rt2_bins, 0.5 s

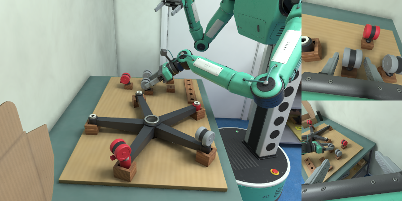R 487 -301 342, 75 49 -46, 57 -82 6, 110. L 658 48 75, 79 -23 -57, -28 -96 0, 60. Base. Camera 883 1048 537, -20 -85 -48, -97 23 1

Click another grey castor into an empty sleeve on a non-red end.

0 128 128 128 128 128 128 0 128 128 128 128 127 128 185 128 128 128
